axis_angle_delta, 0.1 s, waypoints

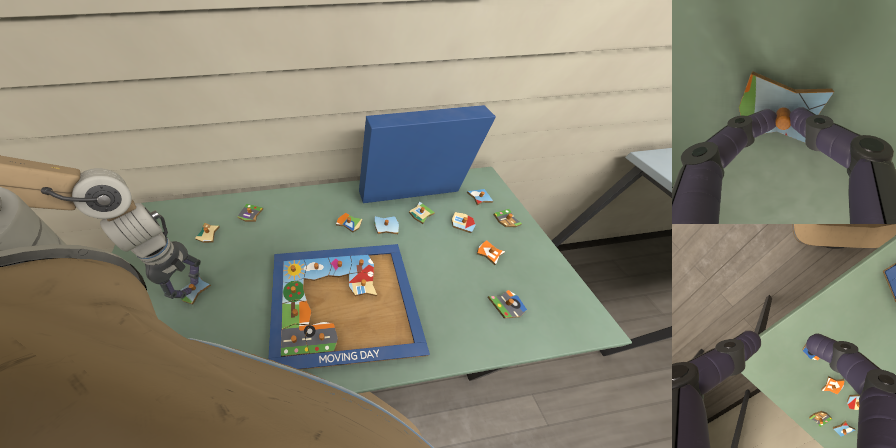R 320 -289 326, 0 0 -100, 0 100 0, 33, tips 0 -25 146, 0 25 146. L 138 495 27, 0 0 -100, 97 22 0, 8, tips 0 12 146, 0 -12 146. Base. Head 31 52. Camera 83 41 629, 53 32 -78, 52 -85 0

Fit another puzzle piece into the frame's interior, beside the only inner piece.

right position: 0.0 0.0 0.0; rotation: 0.23 0.97 0.06 0.7; gripper: 3.4; thumb: 0.0 0.0 0.0; index: 0.0 0.1 0.0
left position: 0.8 -1.2 2.8; rotation: 0.10 -0.24 -0.96 0.6; gripper: 0.0; thumb: 0.0 -0.5 -0.2; index: 0.0 0.7 -0.3
base: 0.0 0.0 0.0
head: -0.7 0.0
